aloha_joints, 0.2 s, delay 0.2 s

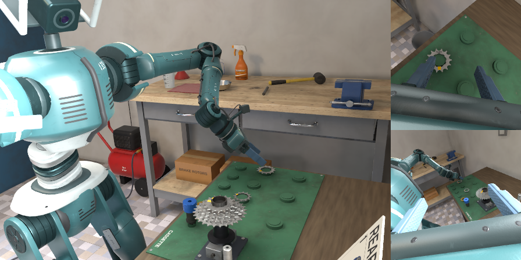R joints 13 42 53 128 -48 98 -13, 266 -289 390, 32 93 -19, 94 -34 -6, 110. L joints 95 61 -124 127 28 -80 -65, 454 324 80, 60 37 -71, 52 -85 0, 71. Torso joints 433. Base. Camera 792 -633 536, -47 82 -33, 88 48 -7
[1.663, 1.070, -2.166, 2.222, 0.494, -1.388, -1.137, 0.65, 0.223, 0.741, 0.922, 2.236, -0.837, 1.713, -0.218, 1.00, 0.433, 0.000, 0.000, 0.000]

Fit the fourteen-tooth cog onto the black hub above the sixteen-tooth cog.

[1.587, 1.195, -2.175, 2.176, 0.375, -1.256, -1.203, 0.65, 0.222, 0.739, 0.923, 2.237, -0.838, 1.714, -0.219, 1.00, 0.434, 0.000, 0.000, 0.000]
